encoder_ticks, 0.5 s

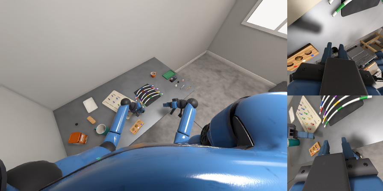R joints 37 -7 109 44 -96 -38, 429 -286 162, 45 52 -73, 26 -86 -45, 38. L joints -25 8 84 31 -80 30, 444 -76 94, -2 -55 -84, 14 -83 54, 21. Torso joints 845. Base. Camera 98 -14 907, 52 -11 -84, -21 -98 0
2467,1966,3291,2544,960,1618,38,1768,2140,3007,2400,1138,2391,21,845,0,0,2048

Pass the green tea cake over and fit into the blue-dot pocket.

2464,1907,3208,2770,1051,1472,38,1866,2155,2916,2646,1111,2292,15,845,0,0,2048
